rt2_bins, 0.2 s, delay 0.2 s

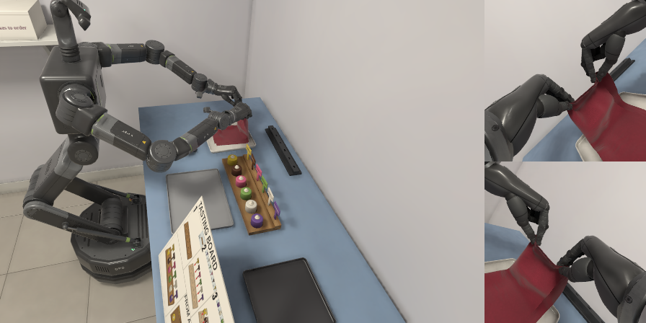R 695 -55 957, 51 37 -77, 63 44 63, 0, tips 14 41 125, 24 49 125, 7 51 126, -10 43 56, -22 42 51. L 687 46 957, 56 -27 -78, -70 34 -62, 0, tips 17 -45 125, 27 -53 126, 6 -50 127, -10 -43 56, -22 -42 51. Base. Camera 300 -1251 1770, 24 72 -66, 96 -26 7

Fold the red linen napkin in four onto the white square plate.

0 128 128 128 128 128 128 255 128 128 128 128 128 128 128 128 128 128 128 128 128 128 128 128 128 128 128 128 128 255 128 128 128 128 128 128 128 128 128 128 128 128 128 128 128 128 128 128
